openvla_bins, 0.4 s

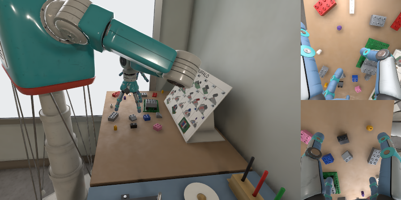R -101 22 806, -7 90 43, -69 -35 63, 126, tips 0 -73 123, 72 0 123, 0 72 123, -72 0 123. L -103 -124 1019, -6 91 42, 44 -35 83, 53, tips 0 33 123, 97 0 108, 0 -34 123, -96 0 109. Base. Camera 478, 6 -90 -42

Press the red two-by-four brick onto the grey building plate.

128 128 128 128 128 128 255 128 128 128 128 128 128 128 128 128 128 128 128 129 128 129 128 128 128 109 128 128 128 128 128 128 128 128 128 128 128 128 134 125 144
